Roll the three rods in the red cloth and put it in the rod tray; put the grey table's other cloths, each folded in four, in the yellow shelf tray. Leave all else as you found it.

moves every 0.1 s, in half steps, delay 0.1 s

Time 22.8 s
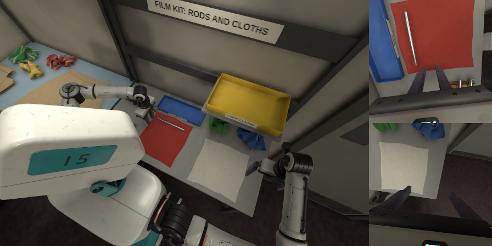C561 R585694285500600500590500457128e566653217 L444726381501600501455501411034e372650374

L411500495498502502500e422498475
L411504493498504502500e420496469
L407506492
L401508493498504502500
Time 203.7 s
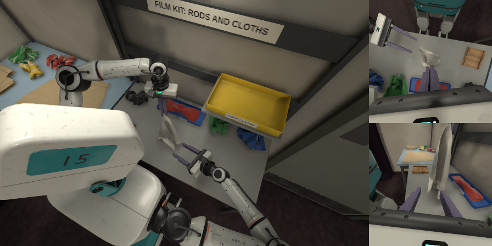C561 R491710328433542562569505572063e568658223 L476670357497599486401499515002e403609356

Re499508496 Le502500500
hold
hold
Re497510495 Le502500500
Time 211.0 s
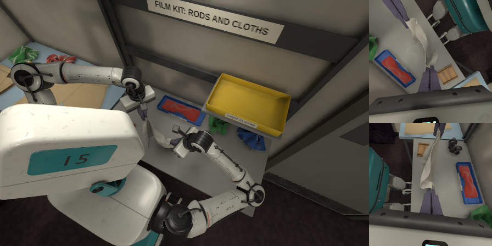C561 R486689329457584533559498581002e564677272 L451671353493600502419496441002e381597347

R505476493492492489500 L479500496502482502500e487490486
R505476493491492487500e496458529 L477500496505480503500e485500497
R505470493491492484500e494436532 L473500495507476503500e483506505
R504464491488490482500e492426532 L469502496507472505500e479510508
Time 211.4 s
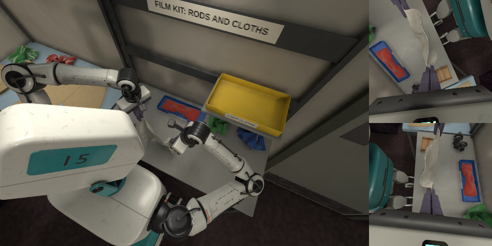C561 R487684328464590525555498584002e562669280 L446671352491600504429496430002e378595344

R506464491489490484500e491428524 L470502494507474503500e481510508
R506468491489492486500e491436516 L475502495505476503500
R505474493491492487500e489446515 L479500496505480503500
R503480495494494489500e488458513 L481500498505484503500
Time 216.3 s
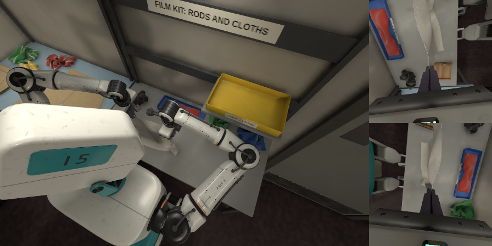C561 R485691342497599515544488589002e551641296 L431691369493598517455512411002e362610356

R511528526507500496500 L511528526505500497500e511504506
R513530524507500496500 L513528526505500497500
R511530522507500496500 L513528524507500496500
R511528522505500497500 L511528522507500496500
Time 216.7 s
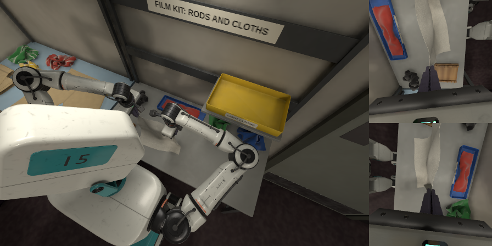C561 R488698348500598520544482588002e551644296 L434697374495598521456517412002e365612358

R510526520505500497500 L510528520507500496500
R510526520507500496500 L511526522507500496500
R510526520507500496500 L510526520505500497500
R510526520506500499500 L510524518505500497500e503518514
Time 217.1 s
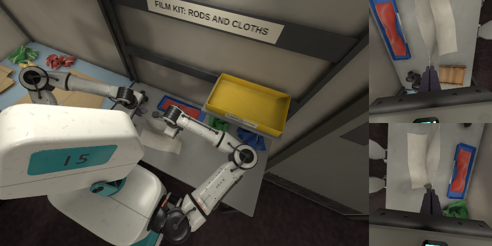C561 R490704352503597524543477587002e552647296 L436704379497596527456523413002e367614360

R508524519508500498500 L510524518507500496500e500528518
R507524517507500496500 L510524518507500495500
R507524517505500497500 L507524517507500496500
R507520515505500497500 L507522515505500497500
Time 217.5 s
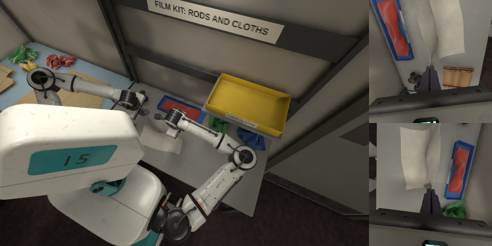C561 R492709356504596529543472586002e552650296 L438709383499595531457528414002e368619363

R506512509 L505514507
hold
R500500500
hold
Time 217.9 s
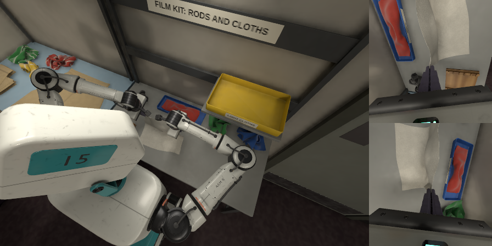C561 R493712359506595531542469585002e552652296 L439712385501594533458530415002e369620364

hold
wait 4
R499510496502496500500 L494506489502498500500
R500518492502494500500 L489514478502494500500
R502522489502492500500 L489516474502492498500
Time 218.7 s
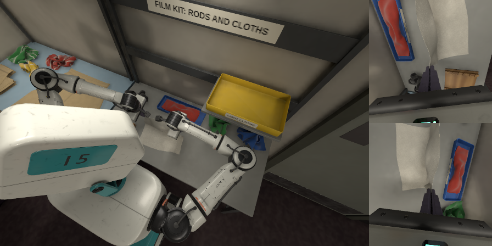C561 R493714358505595532541469586002e552653296 L438713383501594534459531414002e369620364

R500520490502492500500 L489518474502492498500
R498522488502492500500 L486518472502492500500e501508506
R500522488502494498500 L488518472502494500500e500518510
R497520486502494498500 L490520471502494500500e502520512
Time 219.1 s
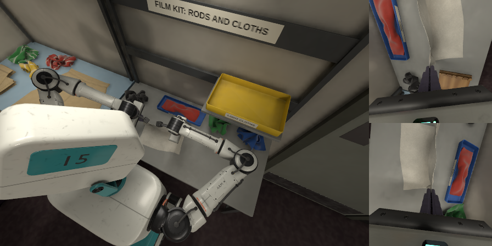C561 R493718355504594533536467588002e554655294 L436717378499594535464533413002e369621365

R495520485500494500500 L490520471502494500500
R496522482500496500500 L490520471500496500500
R496522480502496500500 L490522471500496500500
R494520481502494500500 L490522471502496500500
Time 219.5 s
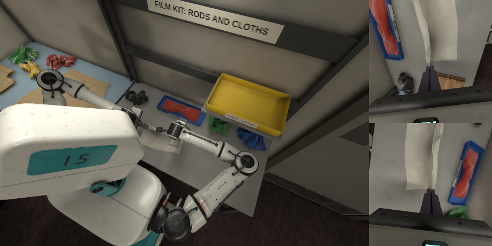C561 R492723352503594534532467589002e555658292 L433721371499593536467534412002e370624367

R495520483 L492522471502496500500
R494522481500498500500 L493522473500496500500
R492522481500498500500 L493524475
R493522483500496500500 L493524477500498500500
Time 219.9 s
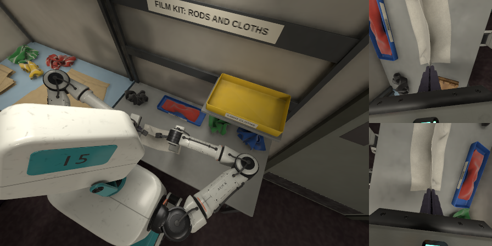C561 R491728348503594535530466589002e556660291 L432726365498593537470535411002e374626368

R495522483 L494524479500498500500
R497522484500498500500 L494524481
R495524485 L495526483500498500500e520512506
R495526487 L495528487e520512506
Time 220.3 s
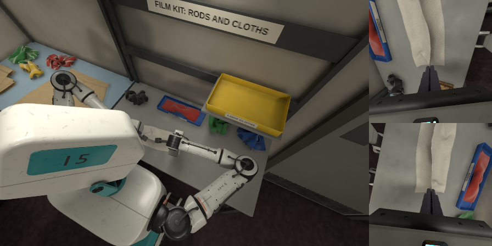C561 R490732344502594535528466590002e557663290 L430732361497593537471535411002e378629370

R498526488 L496528489
R498526492 L496530491
R499526494 L497530495e506532511
R497516496 L499518496e502526508
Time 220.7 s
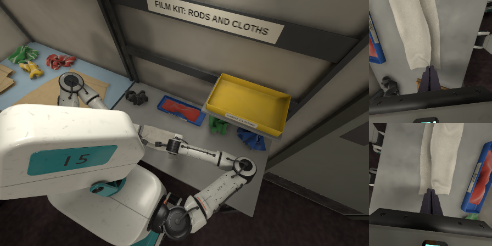C561 R489738342502594535528466590002e557667289 L429738358497593537472535411002e382633372

hold
R500500498
L500500500
hold
hold
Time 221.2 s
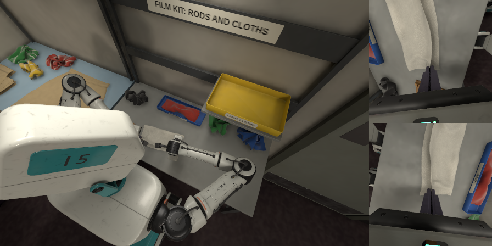C561 R489740342502594535528466590002e557668289 L429740358497593537472535411002e382636373

hold
R500500500500500500510 L500500500496500499508
R500500498500500500518 L500502498492500500518
R499500496 L499502496492500500500
R499502494 L499502494492500500500
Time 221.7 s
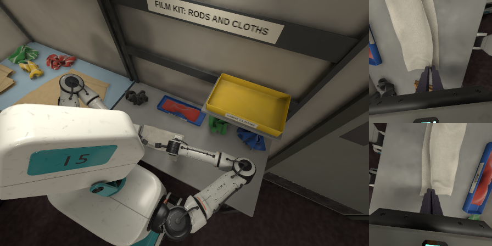C561 R489740341502594535528466590002e557668289 L429740358497594534472531409019e380636372

R498502490498500500500 L498502490490500500500
R495502485494500501500 L496502489488500502500e478512502
R494502479492500502500 L495502483488500502500e473520505
R491502475492500502500 L494502479488500500500e478518500
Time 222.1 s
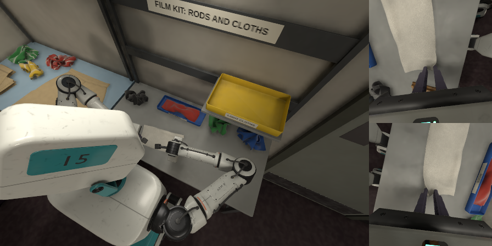C561 R488740339501595532528469591020e557668289 L429740355497597526472524407020e376637372

R490502471492500502500 L493502477488502500500e480510500
R490500469492500502500 L493500477488502500500
R492502471492500502500 L494500479488500500500
R493502473492500502500 L494502481488500500500
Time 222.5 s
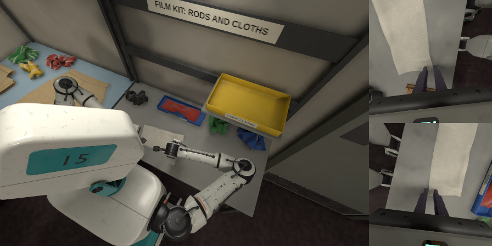C561 R486740332500596527529474592020e557668289 L427740350496598517471515406020e372640373

R494500481494500499500 L495502485488500502500
R496500489494502501500 L496500491488500500500
R499494494493512504500 L495494497489502498500
R500486500493522505500 L496488503493504493500
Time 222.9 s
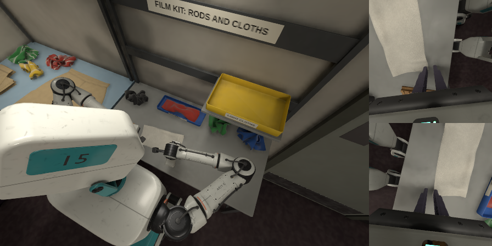C561 R485740329499597522531479593020e556668290 L426741348496600508471506405020e369641372

R500476502495526507500 L493480505493506493500
R500468502495528507500 L487474507493506493500
R500466502495528505500 L485468509493506493500
R501466504495528505500 L484466511493506493500
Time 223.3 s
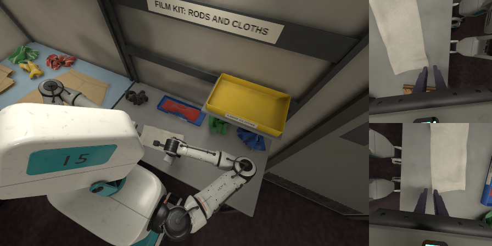C561 R485735329499598518550485585020e556667290 L424736349502600502467503406020e358640369

R501472504495528507500 L484470511493504493500
R501480504495528507504 L486472511493504493503
R503488505495530505500 L486476511495504493500
R502492508495532505508 L486480511497502495505
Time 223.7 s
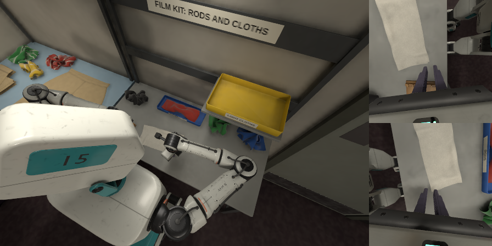C561 R485729330498599515568490573020e556665290 L421729351507600497463500407020e346640363

R502494508495532505500 L486482511497502495500
R504496509495532503512 L488482511496502493507
R504498511495532503500 L488482511496502493500
R503498514495532503504 L486482511496504493500
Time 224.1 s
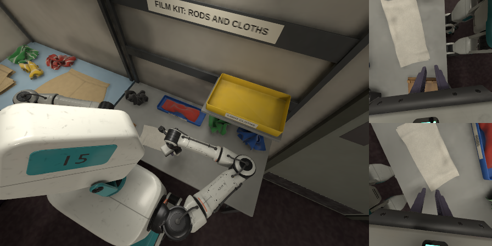C561 R486728332498599512584495554032e555665291 L418725354513599494462499408027e337642357

R503496516495532505500 L486482511496504493500
R504496518497532505504 L486482511497502495504
R506498519496534503500 L488484513499502494500
R506498521495534503504 L488486513496502493500
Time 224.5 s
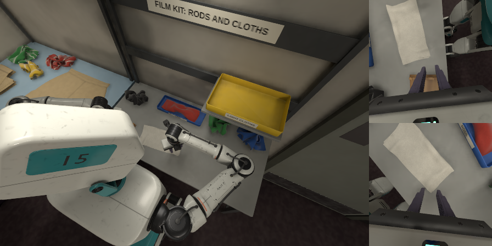C561 R487727335497600509595500532040e554666293 L415721356518598491460499409031e330646351

R507498523495532505500 L486486511496502493500
R507498523495532505503 L486486513496502493505
R507498523495532503500e494494509 L486486513496502493500
R505498525496532503504 L484488513496502493500
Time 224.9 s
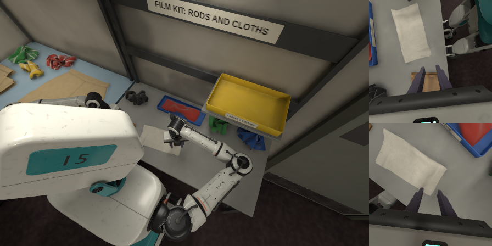C561 R488727340496600505600504507047e553667294 L412717359524596489458500409036e324649346

R506498529497532505500 L484490513497502495500
R508500529495532505504 L486490513497504495504
R510500529495532503500 L487490515496504493500
R508500529496530503500 L487492515496502493500
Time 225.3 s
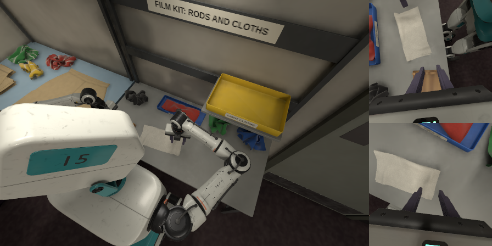C561 R490727346494600503598507482055e552666296 L409715362528595485456500410040e321652342

R504500518498518502500 L491496508
R501500506
hold
L500500500
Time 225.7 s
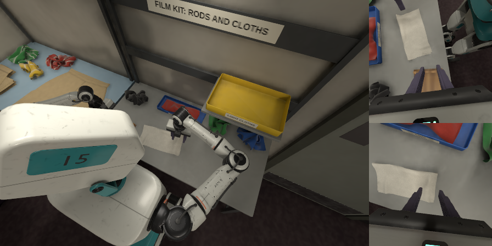C561 R491727349493600502595508471055e550667297 L407714363531594484455500411040e320653340

R500504500500500500497
R497522496500502500500
R495540493
R493546493
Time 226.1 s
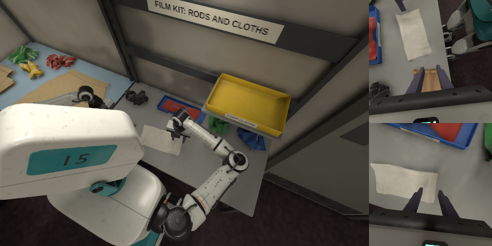C561 R490730349493600502595508470052e550668297 L407714363531594484455500411040e320653340

R495542495
R498536498
R500532500
R500528500
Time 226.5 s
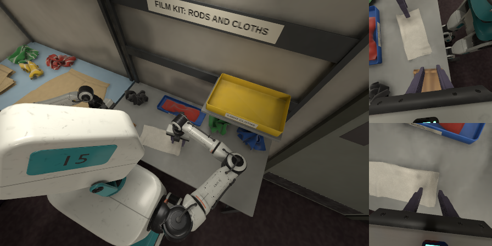C561 R489739348493600502595508470052e550672296 L407714363531594484455500411040e320653340

R500524498
R500514500
hold
hold
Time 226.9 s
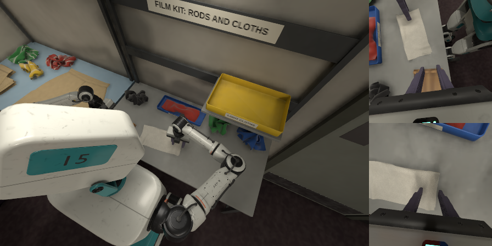C561 R490743348493600502595508470052e550675296 L407714363531594484455500411040e320653340

hold
R500500500
R500504500
R500506500
R500506500
R498506500
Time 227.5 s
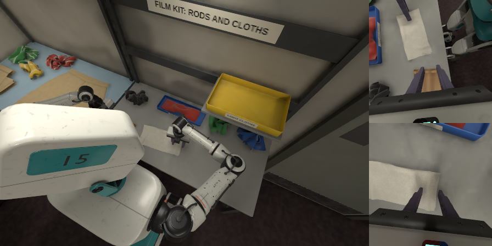C561 R489743348493600502595508470052e550675296 L407714363531594484455500411040e320653340

R498506500500500502500
R500506500500500502497
hold
R498506500500500502493
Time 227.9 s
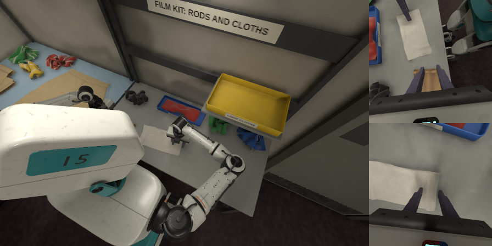C561 R489743348493600502595508470052e550675296 L407714363531594484455500411040e320653340

R496504501
R492504502501500504494
R488504502
R490504502501500504493
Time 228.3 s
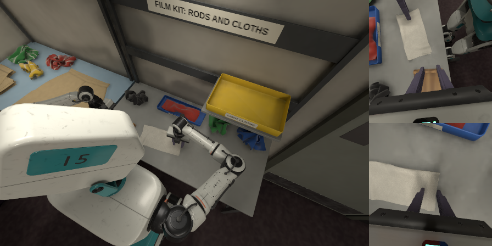C561 R490743348493600502595508470041e550675296 L407714363531594484455500411040e320653340

R488504502
R488504502501500504493
R488504502
R490504502501500504494
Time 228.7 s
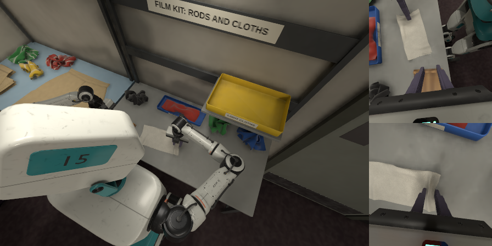C561 R488743349492600503595509470028e549676296 L407714363531594484455500410040e320653340

R490504502
R492504502501500504494
R488506502
R490504502501500504493
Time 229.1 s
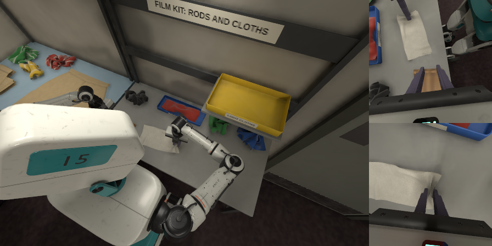C561 R487744349490599503595510470019e549676296 L407714363531594484455500410040e320653340

R490504502
R493504504501500504494
R493504504503500504494
R496506501500500502495
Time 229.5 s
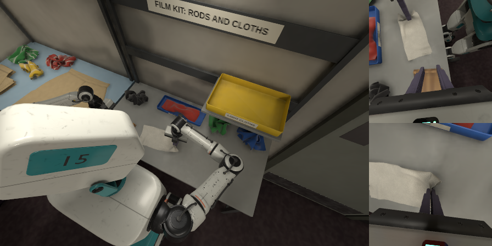C561 R485743350488599504595513470003e548677297 L407714363531594484455500410040e320653340

R496506501500500500500
hold
hold
hold
